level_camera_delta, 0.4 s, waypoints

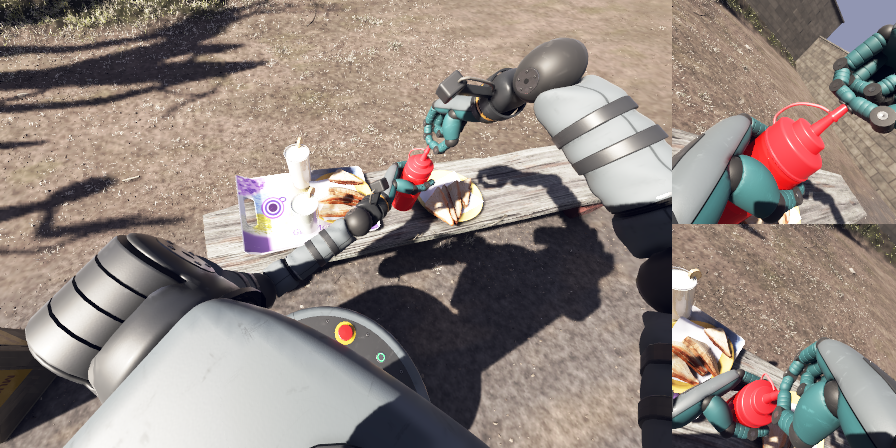R 199 326 384, -8 100 0, -15 -1 99, 0, tips 18 39 105, 20 50 106, 7 44 68, -10 41 61, -21 39 55. L 223 419 389, 98 10 16, 16 5 -99, 24, tips 20 -23 122, 19 -65 124, 4 -59 124, -14 -64 121, -28 -80 110. Camera 786, 0 86 51, 100 0 0

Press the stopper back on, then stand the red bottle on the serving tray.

R501513498499500499500t501503500i500498500m500500499r500501499l500500500 L501494499500500501485t500468490i500522493m501506497r502504499l501500500
